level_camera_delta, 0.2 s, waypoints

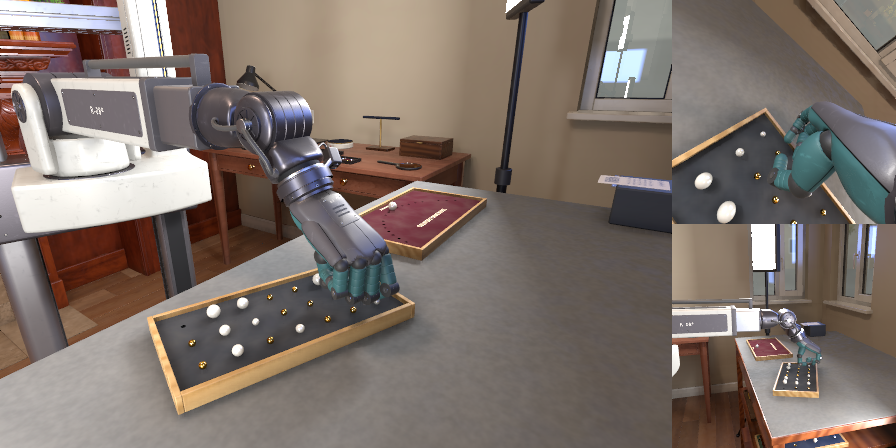R 16 254 422, -4 100 4, 77 6 -63, 5, tips 18 31 104, 18 65 105, 7 37 86, -8 31 78, -18 32 70. Camera 282, -1 34 94, 100 2 0

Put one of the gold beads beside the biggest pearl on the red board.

R500512500500500500495t500504500i501495499m500500500r500500499l500500501
